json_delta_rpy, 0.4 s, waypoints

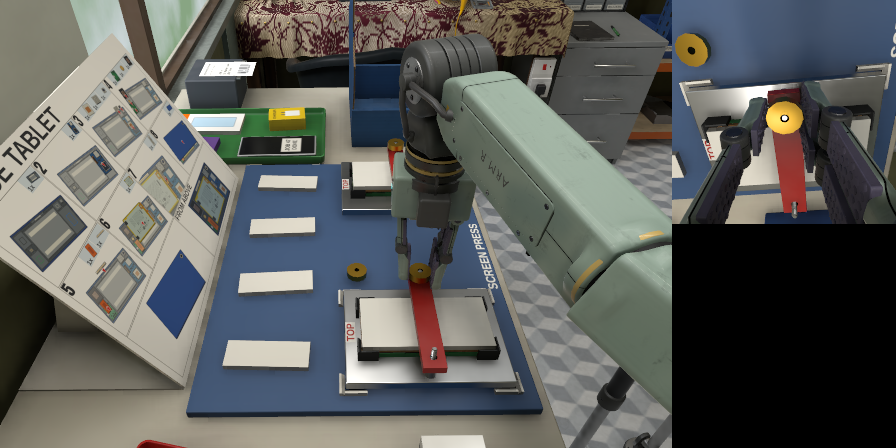R 575 -161 898, 0 0 -100, -93 36 0, 25. Camera 792 234 1333, -20 -74 -64, -96 27 -1

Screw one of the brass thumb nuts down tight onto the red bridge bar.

{"arm": {"position": {"x": -3.2, "y": 1.3, "z": -0.1}, "rotation": {"roll": 0.0, "pitch": 0.0, "yaw": -56.7}, "grip": 0.16}}
